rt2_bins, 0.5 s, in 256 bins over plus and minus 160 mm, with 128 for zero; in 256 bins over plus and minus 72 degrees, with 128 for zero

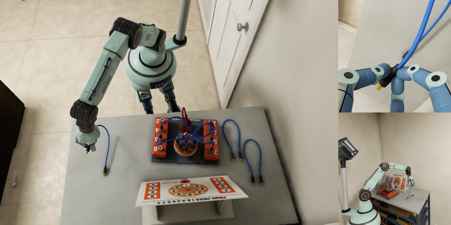R 395 -496 203, 4 -22 -98, 44 88 -18, 6, tips 0 -15 146, 7 8 144, -4 7 142. Base. Camera 906 -359 1213, -44 21 -87, 44 90 0

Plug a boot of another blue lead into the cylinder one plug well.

0 120 160 229 103 143 169 216 128 128 128 128 128 128 128 128 128 128 128 128
